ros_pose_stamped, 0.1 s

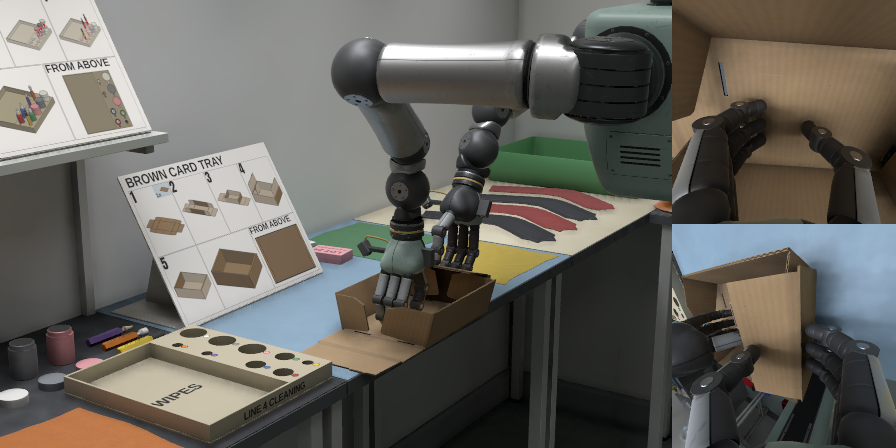R 465 -105 83, 4 52 -85, -6 -85 -52, 52, tips 0 -37 145, 23 33 147, 0 33 147, -23 33 147. L 470 44 21, 0 3 -100, -8 -100 -3, 40, tips 0 29 145, 23 -28 147, 0 -28 146, -23 -28 147. Base. Camera -358 1613 646, 51 -82 -25, -85 -52 -1
right_pose: {position: {x: 0.4652, y: -0.1054, z: 0.0830}, orientation: {x: -0.962, y: 0.032, z: -0.012, w: 0.270}}
right_gripper: {position: 0.0522}
right_thumb: {thumb_x: 0.0000, thumb_y: -0.0367, thumb_z: 0.1452}
right_index: {index_x: 0.0230, index_y: 0.0328, index_z: 0.1471}
right_middle: {middle_x: 0.0000, middle_y: 0.0332, middle_z: 0.1467}
right_ring: {ring_x: -0.0230, ring_y: 0.0330, ring_z: 0.1468}
left_pose: {position: {x: 0.4698, y: 0.0436, z: 0.0211}, orientation: {x: -0.999, y: 0.038, z: 0.002, w: 0.013}}
left_gripper: {position: 0.0395}
left_thumb: {thumb_x: 0.0000, thumb_y: 0.0289, thumb_z: 0.1447}
left_index: {index_x: 0.0230, index_y: -0.0283, index_z: 0.1465}
left_middle: {middle_x: 0.0000, middle_y: -0.0283, middle_z: 0.1465}
left_ring: {ring_x: -0.0230, ring_y: -0.0283, ring_z: 0.1465}
base: {forward: 0.0000, left: 0.0000, turn_left: 0.000}

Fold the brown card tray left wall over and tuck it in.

right_pose: {position: {x: 0.4653, y: -0.1037, z: 0.0779}, orientation: {x: -0.969, y: 0.033, z: -0.009, w: 0.243}}
right_gripper: {position: 0.0511}
right_thumb: {thumb_x: 0.0000, thumb_y: -0.0346, thumb_z: 0.1442}
right_index: {index_x: 0.0230, index_y: 0.0338, index_z: 0.1461}
right_middle: {middle_x: 0.0000, middle_y: 0.0334, middle_z: 0.1466}
right_ring: {ring_x: -0.0230, ring_y: 0.0340, ring_z: 0.1468}
left_pose: {position: {x: 0.4691, y: 0.0442, z: 0.0139}, orientation: {x: -0.999, y: 0.037, z: 0.004, w: 0.022}}
left_gripper: {position: 0.0473}
left_thumb: {thumb_x: 0.0000, thumb_y: 0.0365, thumb_z: 0.1467}
left_index: {index_x: 0.0230, index_y: -0.0284, index_z: 0.1465}
left_middle: {middle_x: 0.0000, middle_y: -0.0284, middle_z: 0.1465}
left_ring: {ring_x: -0.0230, ring_y: -0.0284, ring_z: 0.1465}
base: {forward: 0.0001, left: 0.0000, turn_left: 0.000}
